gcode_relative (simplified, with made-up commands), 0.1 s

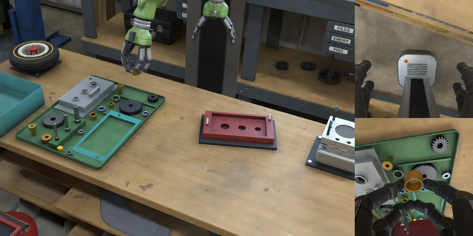R 639 -211 136, 35 -14 -93, 39 92 0, 24, tips 18 -20 146, 18 21 146, -18 6 145, -18 -6 145. L 386 47 167, 0 0 -100, 0 -100 0, 126, tips 18 74 147, 18 -74 147, -18 -74 147, -18 74 147. Base. Camera 2019 208 984, -79 -14 -60, -19 98 2

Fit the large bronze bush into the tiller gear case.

T1 G91 G1 X0.0 Y0.0 Z0.0 A0.0 B0.0 C0.0 S9.5
M100 (base) 0.4 -0.4 0.3
